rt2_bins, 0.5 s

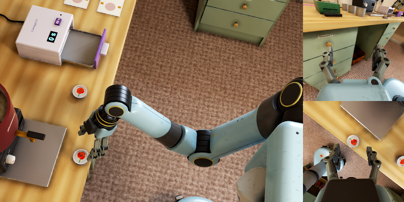R 546 -144 860, 29 25 -92, 64 -76 -1, 72. L 403 314 741, 79 -59 -14, -58 -81 9, 104. Camera 412 277 1997, -2 -48 -88, -97 -19 12

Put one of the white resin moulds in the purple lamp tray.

0 128 128 119 128 128 128 78 128 128 119 128 128 128 0
